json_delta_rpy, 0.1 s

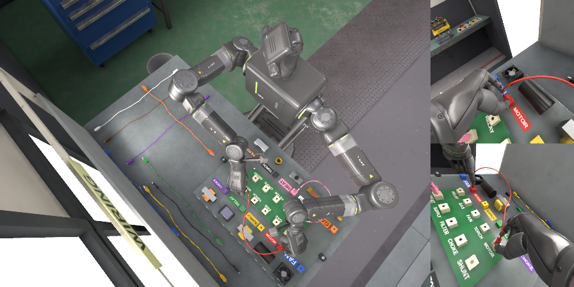R 430 189 80, -14 23 -96, 85 53 0, 10, tips 15 29 124, 15 65 125, 7 43 72, -10 40 64, -22 40 58. L 485 460 73, 28 -6 -96, -22 -98 0, 9, tips 15 -30 124, 15 -65 125, 7 -43 71, -10 -41 64, -21 -39 58. Base. Camera 639 244 1169, -22 -25 -94, -72 69 -1

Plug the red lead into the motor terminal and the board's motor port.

{"right": {"position": {"x": -1.1, "y": 0.0, "z": 1.4}, "rotation": {"roll": -1.3, "pitch": -0.6, "yaw": -0.2}}, "left": {"position": {"x": -0.3, "y": -0.2, "z": 1.1}, "rotation": {"roll": 0.6, "pitch": 1.7, "yaw": -0.1}, "ring": {"ring_x": 0.0, "ring_y": 0.0, "ring_z": 1.7}}}
